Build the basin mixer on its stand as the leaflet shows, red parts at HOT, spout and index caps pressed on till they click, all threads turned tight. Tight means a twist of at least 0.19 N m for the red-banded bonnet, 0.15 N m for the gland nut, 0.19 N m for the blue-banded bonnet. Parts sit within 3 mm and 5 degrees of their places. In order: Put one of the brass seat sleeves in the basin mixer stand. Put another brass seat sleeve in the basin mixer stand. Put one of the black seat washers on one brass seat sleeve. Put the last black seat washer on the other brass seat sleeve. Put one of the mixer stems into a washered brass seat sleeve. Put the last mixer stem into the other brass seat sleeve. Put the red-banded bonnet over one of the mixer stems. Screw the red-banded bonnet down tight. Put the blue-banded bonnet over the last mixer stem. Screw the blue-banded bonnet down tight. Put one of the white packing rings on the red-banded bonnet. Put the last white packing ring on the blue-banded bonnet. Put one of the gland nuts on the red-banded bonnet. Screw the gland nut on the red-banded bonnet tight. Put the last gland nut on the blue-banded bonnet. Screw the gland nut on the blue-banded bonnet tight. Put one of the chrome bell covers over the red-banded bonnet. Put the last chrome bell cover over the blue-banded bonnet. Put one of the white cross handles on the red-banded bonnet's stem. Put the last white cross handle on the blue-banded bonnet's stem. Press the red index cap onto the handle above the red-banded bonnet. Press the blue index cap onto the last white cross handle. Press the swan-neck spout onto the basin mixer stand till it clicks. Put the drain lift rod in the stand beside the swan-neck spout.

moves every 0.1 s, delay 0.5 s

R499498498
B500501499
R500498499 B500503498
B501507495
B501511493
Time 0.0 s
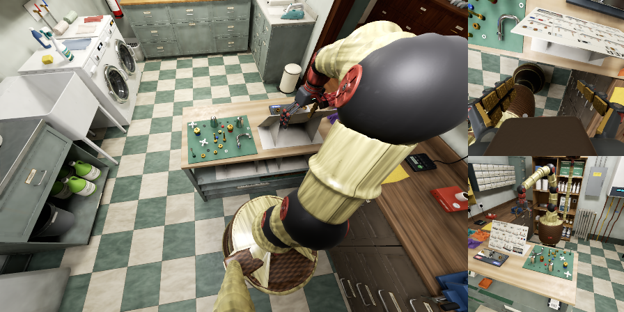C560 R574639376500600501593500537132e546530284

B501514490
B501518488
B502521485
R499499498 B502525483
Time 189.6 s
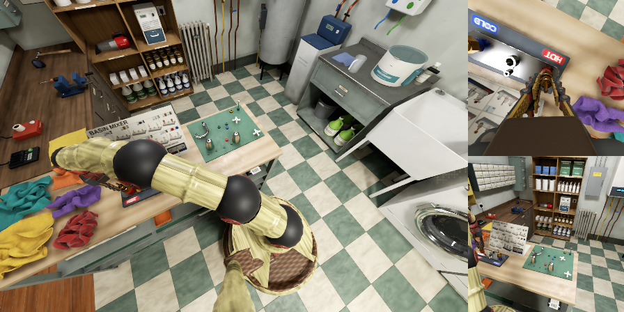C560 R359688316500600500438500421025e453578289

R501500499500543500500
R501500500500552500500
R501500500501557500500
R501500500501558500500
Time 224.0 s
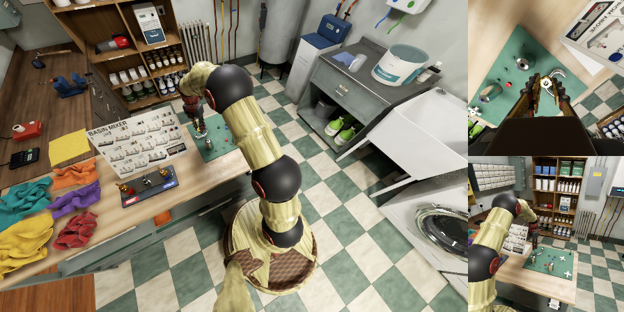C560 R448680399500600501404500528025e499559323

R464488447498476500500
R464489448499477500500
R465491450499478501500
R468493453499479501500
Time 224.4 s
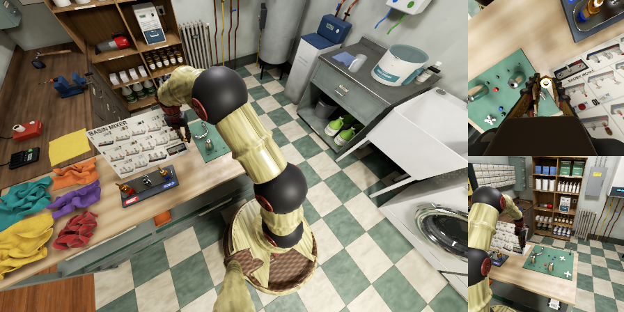C560 R432674377500600501400500493025e495552310

R476495465499484501500
R485497478499490500500
R494498490
R499498497
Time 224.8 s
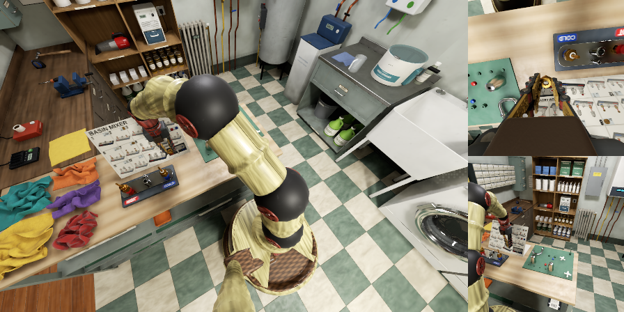C560 R416669354501600501409501458025e490550299

R501497499500499501500
Re494500504
R501498499500500500500
hold
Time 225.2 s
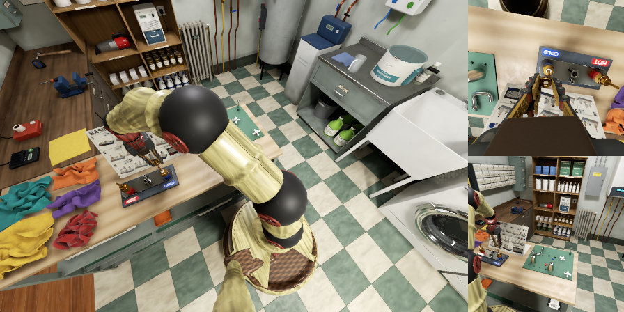C560 R405668339500600501422501438025e486550294

R501499500
R501506499
R501514499
R502516499
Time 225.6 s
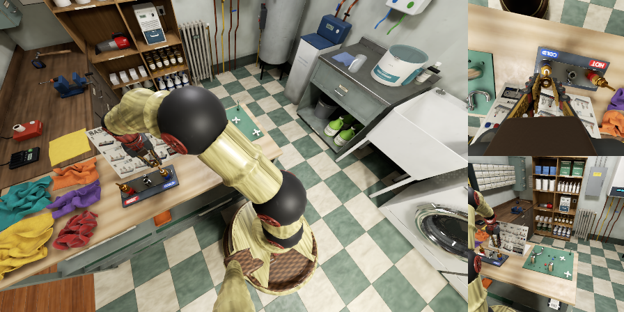C560 R404668338500600501423500436025e486549293

R501513499
R502512499
R502513499
R502516499
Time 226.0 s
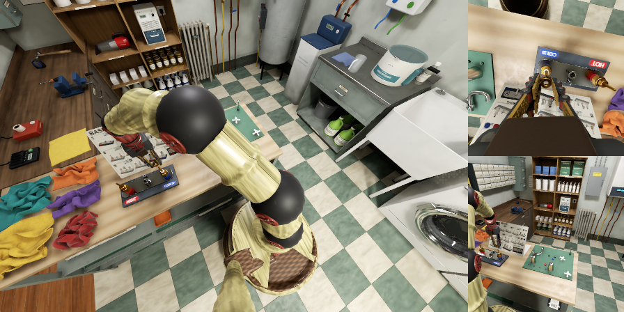C560 R404669338500600500423500437025e485550293

R502518499
R502518500
R502515500
R501510499
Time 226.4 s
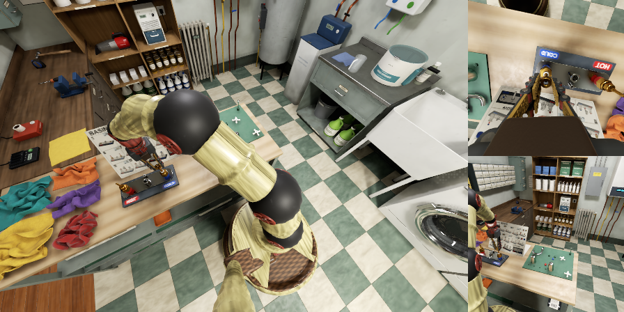C560 R404676338500600500423501437025e483552295

R501506499
R502502499
hold
hold
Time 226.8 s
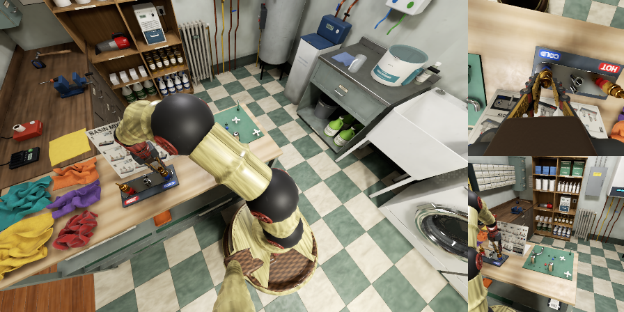C560 R404685338501600500423501437025e480556296

R502499499500514500500
R502499499500530500500
R502499499500543500500
R502499500500552500500
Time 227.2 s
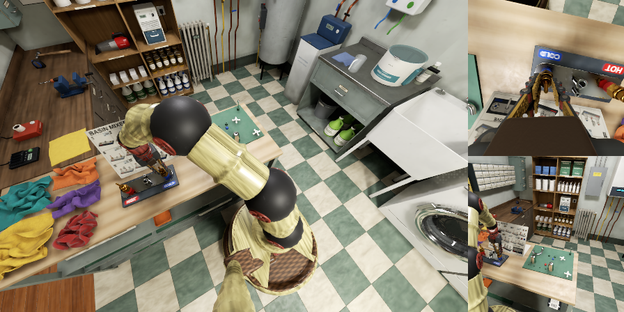C560 R404688338500600500423500437025e479557297

R503499499500556500500
R503499499500557500500
R503499499500557500500
R503499499500557500500
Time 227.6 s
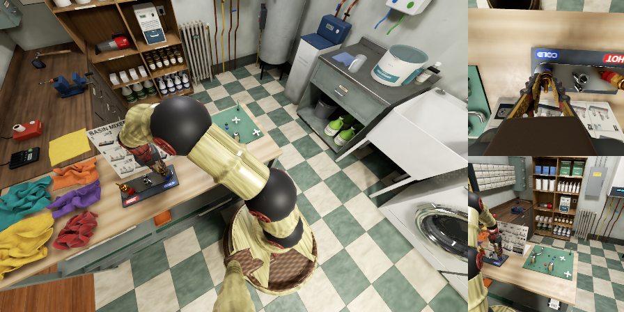C560 R404688338500600500407500462025e479557297

R503499499500557499500
R503499499500557499500
R503499499501557499500
R502499499501557499500
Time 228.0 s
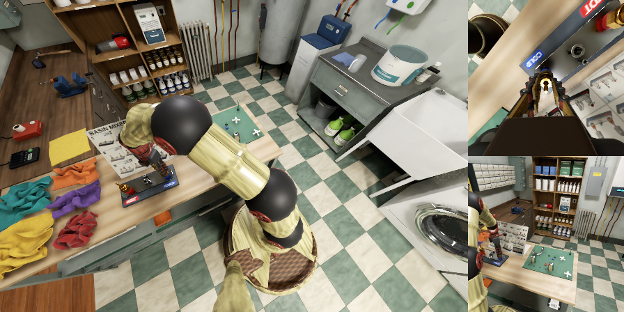C560 R405688338500600500406500534025e479557297

R502499499500557499500
R502499499500558500500
R502499499500558500500
R502498499500557499500
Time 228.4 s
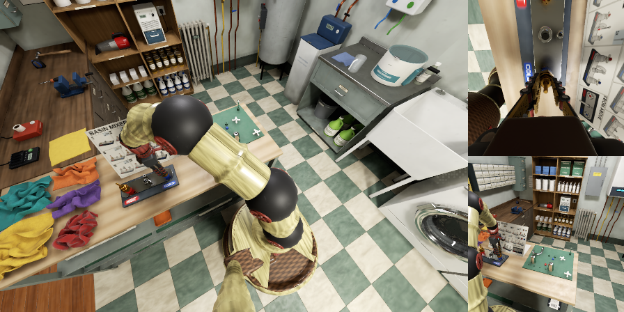C560 R405688338499600500465500594025e480557297

R502498499500557499500
R502498499500557499500
R502498499500557499500
R502498499500557499500
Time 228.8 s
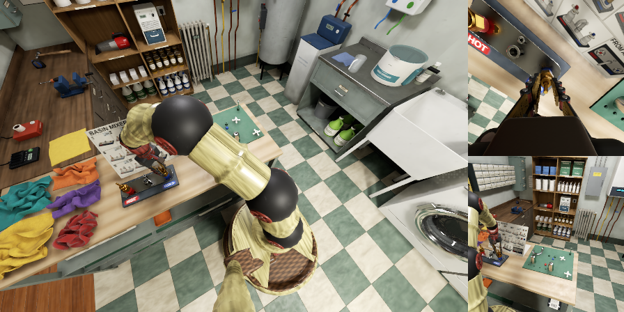C560 R405688338499600500559501581025e480557297

R502498499500557499500
R502498499500557499500
R502498499500557499500
R502498499500557499500
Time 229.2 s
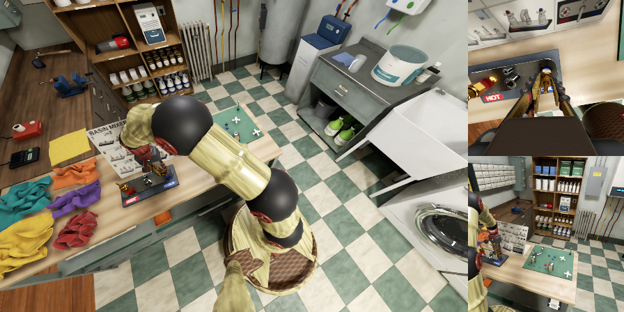C560 R405689338499600500598501519025e480557297

R502498499500557499500
R502498499500554499500
R502498499500542499500
R502498499500528499500
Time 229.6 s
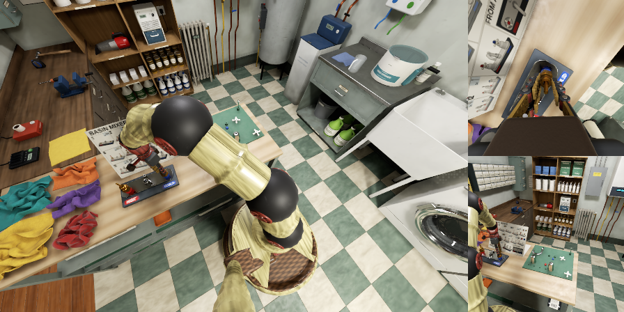C560 R405689338499600500578501438025e480557297

R502498499500514499500
hold
hold
R502498499499500499511
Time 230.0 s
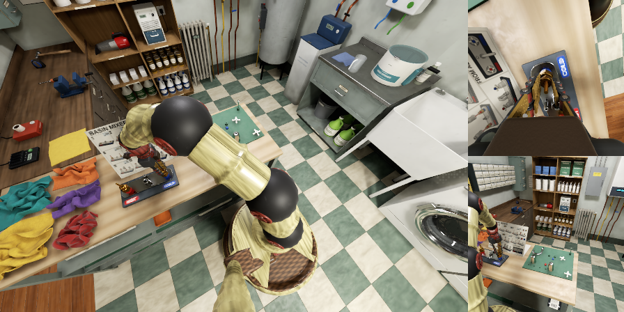C560 R404689338499600500505501400025e480557296

hold
hold
hold
hold
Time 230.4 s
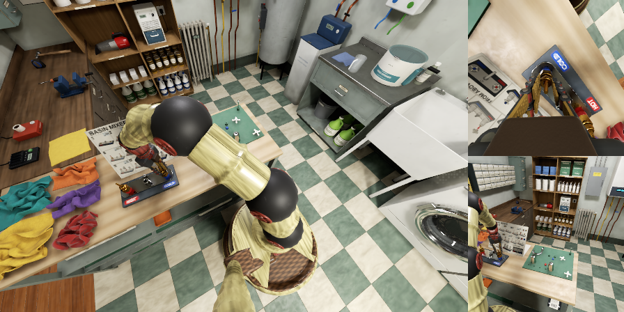C560 R404689338499600501479500402025e479557296

hold
hold
hold
hold
hold
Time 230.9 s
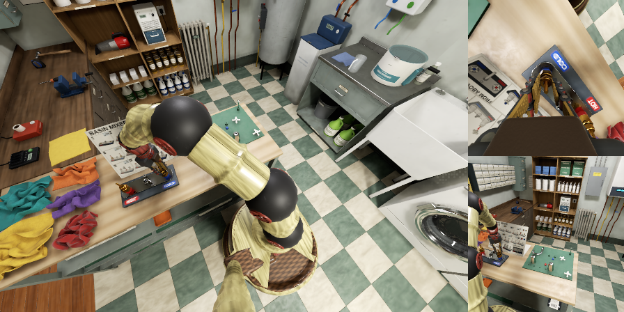C560 R404689338500600500478500402025e479557297

R501498499500498500500
R501498499500486500500
R502498499500471501500
R502498499500457501500
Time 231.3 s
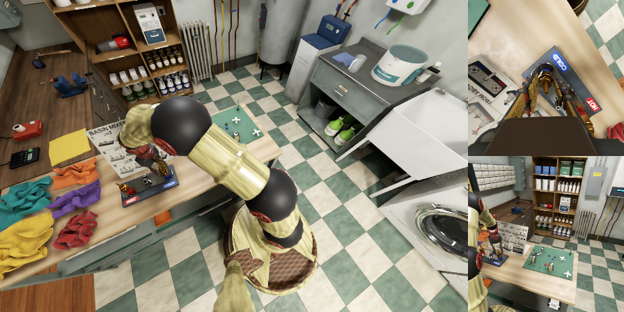C560 R404689338500600500478500402036e479557297

R502498499500447500500
R502498499500443500500
R502498500500442500500
R502498500500442500500
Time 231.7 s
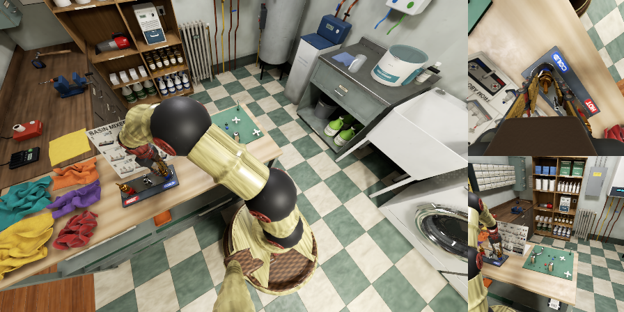C560 R404689338500600500487500401036e479557297

R502498499499443500500
R502498499499443500500
R502498500499442501500
R502498500500442501500
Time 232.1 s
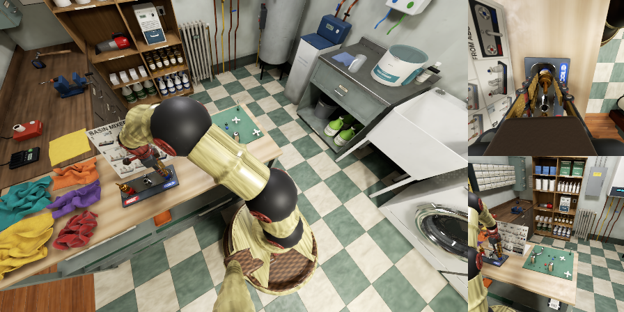C560 R405689338500600500558500418036e479557297

R502498500500443500500
R501498500500443500500
R500498500500442500500
R501498500500442500500
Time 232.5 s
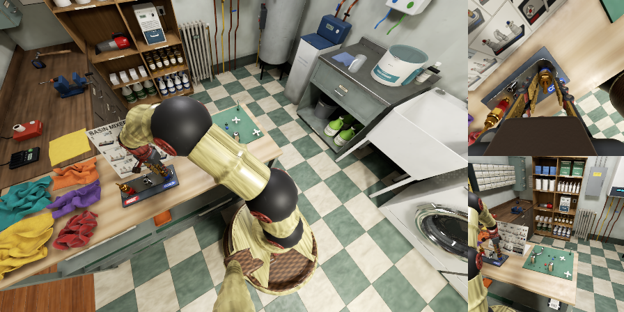C560 R405689338500600500600500492036e479557297

R501498500499442500500
R501498500499442500500
R501498499500443501500
R502498499500443501500
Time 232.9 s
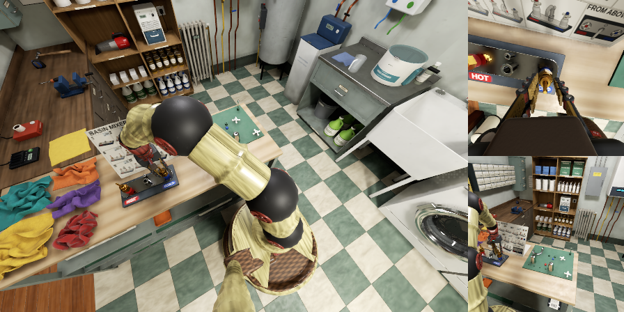C560 R405689338500600500570500571036e479557297

R502498499500442500500
R501498500500442500500
R500499499500443500500
R501498499500443501500
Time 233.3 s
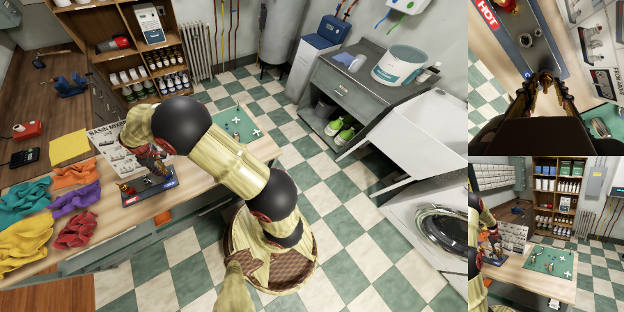C560 R405689338500600499490501599036e479557297

R502498499499445501500
R502498500500457500500
R501498500500472500479
R501498499500486500500
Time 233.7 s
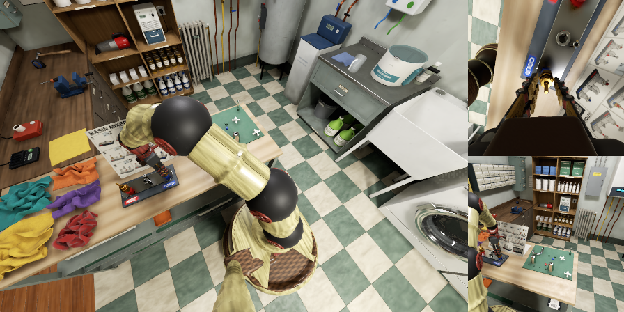C560 R405689338500600500417500556036e479557297

hold
hold
hold
hold
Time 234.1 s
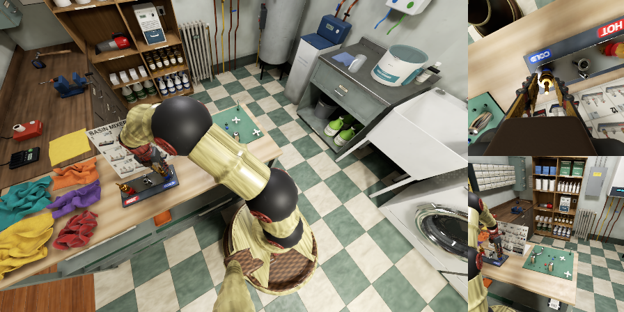C560 R405689338500600500402500482036e479557297

hold
hold
R502498500500502500500
R502498500500514500500
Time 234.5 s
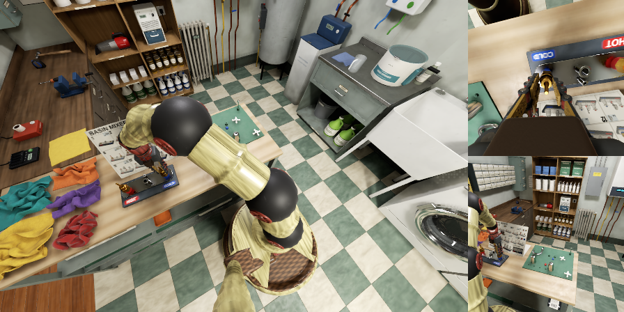C560 R405689338500600500405500470027e479557297

R502498500500529500500
R502498500500543500500
R502498500500553500500
R502498500501558500500
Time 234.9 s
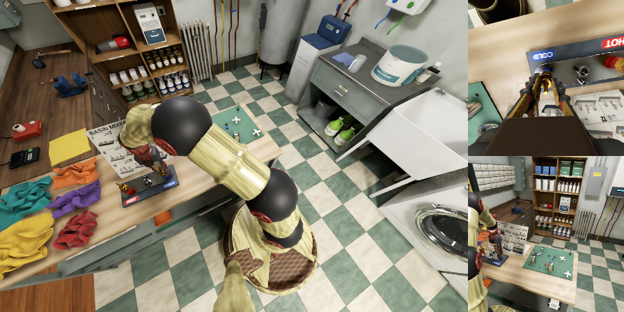C560 R405689338500600500405500470025e479557297

R502498500501559500500
R502498500500559500500
R502498500500559499500
R502498499501558499500
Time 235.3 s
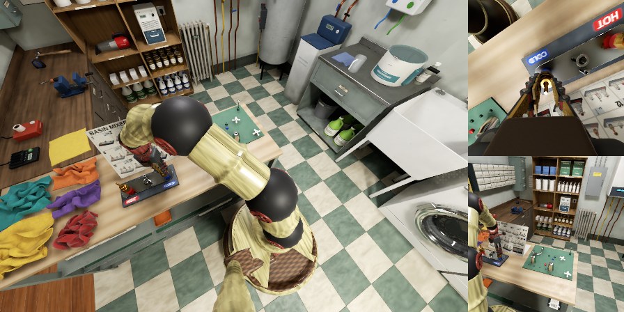C560 R405689338500600500400500509025e479557297

R502498499501558499500
R502498500500558500500
R502498499500559500500
R502498499500558499500
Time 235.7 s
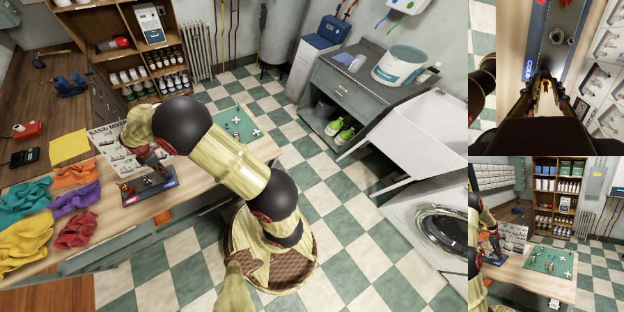C560 R405689338499600499443500582025e480557297

R502498499500558499500
R502498499501558499500
R502498499501558499500
R502498499500558499500
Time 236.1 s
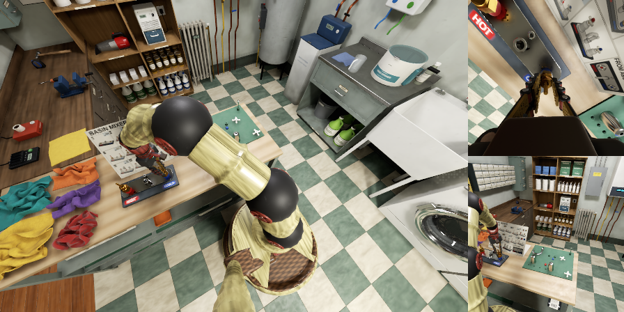C560 R405689338499600500526501597025e480557297

R502498499500558499500
R502498499500557499500
R502498499500557499500
R502498499500558499500
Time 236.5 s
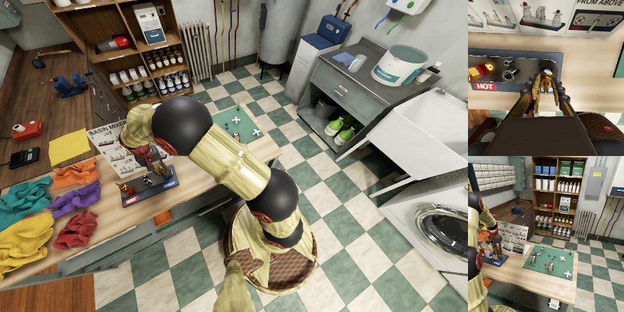C560 R405689338499600500595501531025e480557297

R502498499500558499500
R502498499500557499500
R502498499500554499500
R502498499500543499500
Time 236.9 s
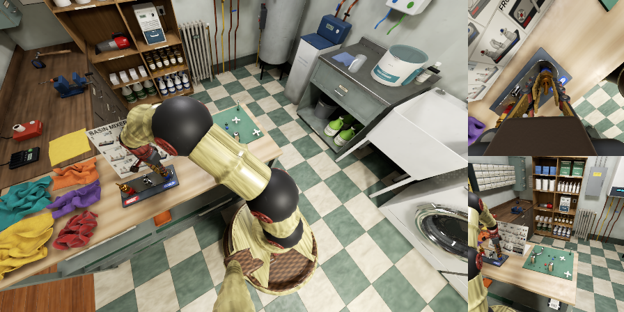C560 R405689338499600500590501457025e480557297

R502498499500529499500
R502498499500515499500
hold
hold
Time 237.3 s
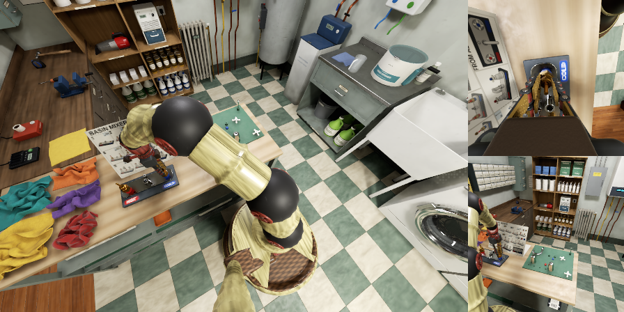C560 R405689338499600500525501403025e480557297

R502498499500500499511
hold
hold
hold
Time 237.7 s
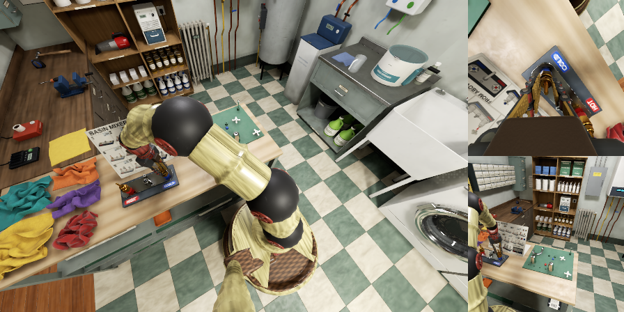C560 R405689338499600500478500402025e480557297

R501498500500499500500
hold
R501498500500497500500
R501498500500486500500
R501498499500471500500
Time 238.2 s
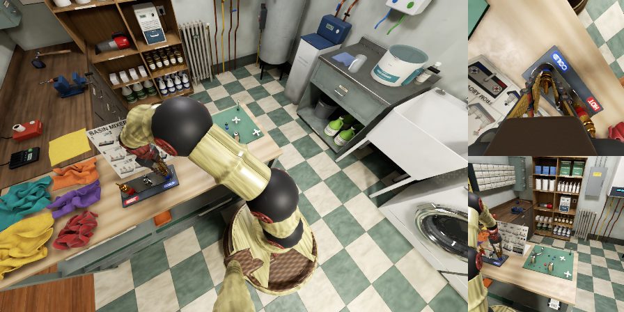C560 R405689338500600500477500403027e479557297

R501498499500457500500
R501498499499447500500
R501498500499443501500
R502498500500443501500
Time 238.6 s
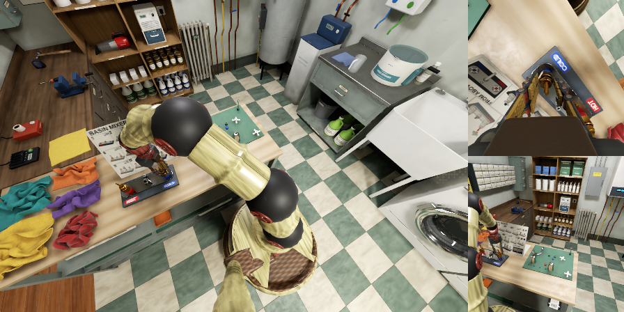C560 R405689338500600500479500402036e479558297

R502498499500443500500
R501498499500442500500
R501498500499442500500
R502498500499442500500
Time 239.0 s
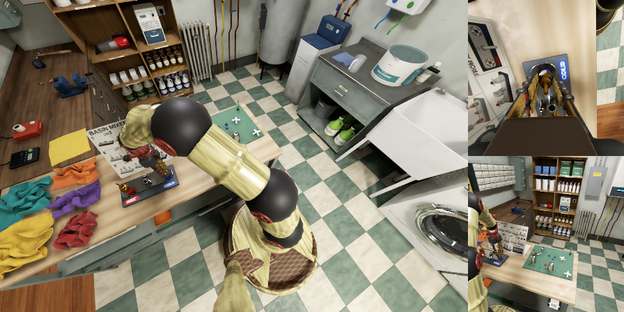C560 R405689338500600500539500408036e479558297

R501498499500442501500
R501498499500443501500
R502498499500443500500
R502498500500442500500
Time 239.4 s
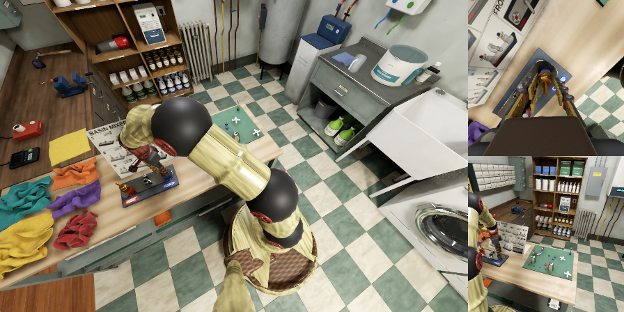C560 R405689338500600500595500470036e479557297

R501498500500442500500
R501498499500443500500
R501498499500443500500
R501498499499442500500
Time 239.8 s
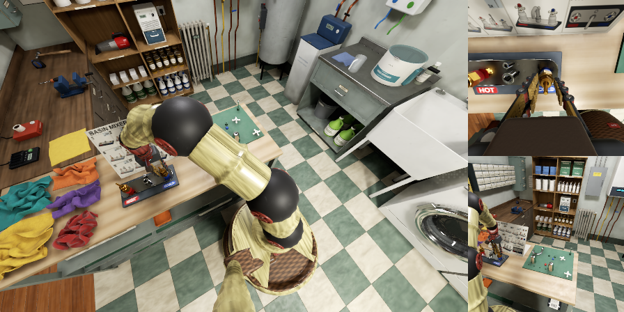C560 R405689338499600500584501554036e479557297

R501498500499442500500
R502498500500442501500
R502498499500442501500
R502498499500443500500
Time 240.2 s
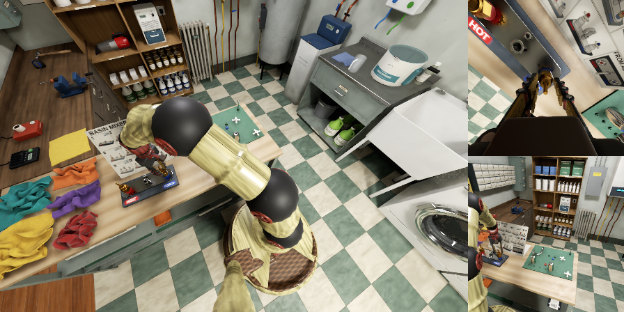C560 R405689338500600500513500599036e479558297

R501498499500443500500
R501499499500446500500
R501498499500458500500
R502498500500471501480
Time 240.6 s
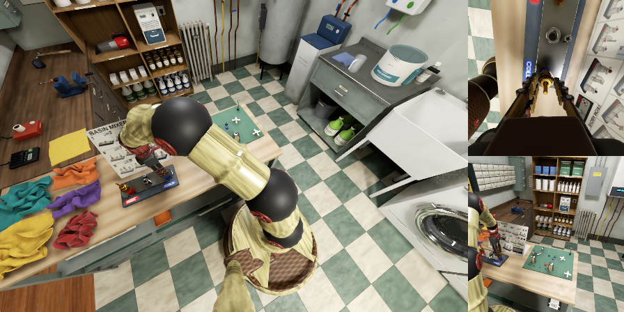C560 R405689338500600500432500573036e479558297

R502498500500485501500
Re492501504
hold
hold
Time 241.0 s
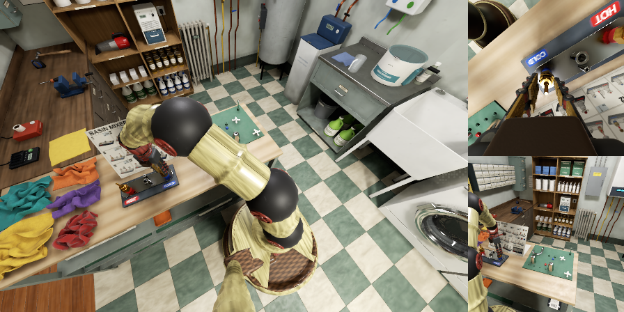C560 R405689338500600500400500497036e479558297

hold
hold
hold
hold
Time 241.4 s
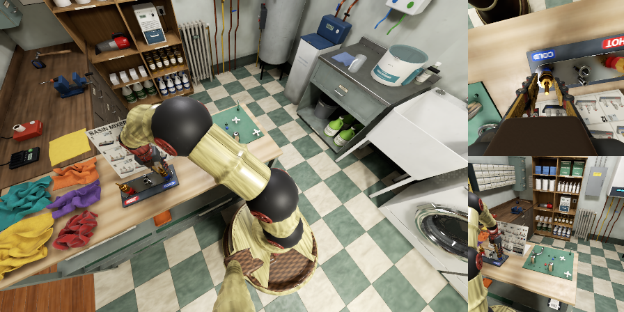C560 R405689338500600500405500470036e479557297

hold
R502498499500502500500
R502498499500514500500
R502498499500529500500
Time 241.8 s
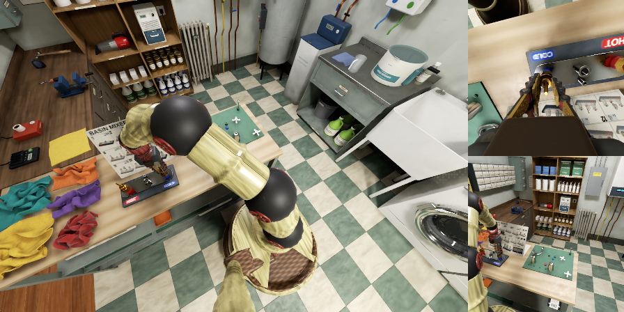C560 R405689338500600500405500470025e479557297

R502498499500543500500
R502498499500553500500
R502498499500557500500
R502498499500558499500
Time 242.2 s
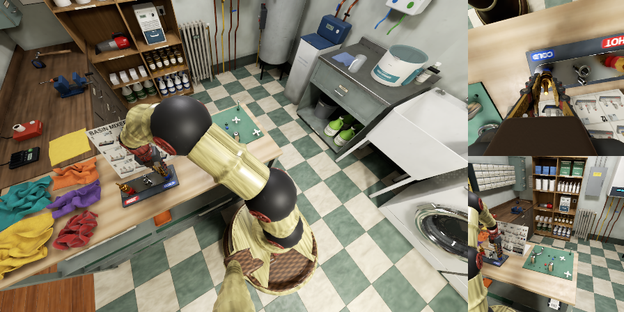C560 R405689338500600500404500471025e479557297

R502498499500558499500
R502498499500558500500
R502498499500558500500
R502498499500558499500
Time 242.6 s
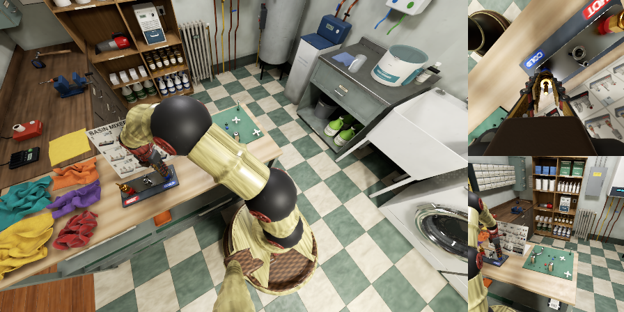C560 R405689338500600500405500530025e479557297

R502498499500557499500
R502498499500557499500
R502498499500558500500
R502498499500558500500
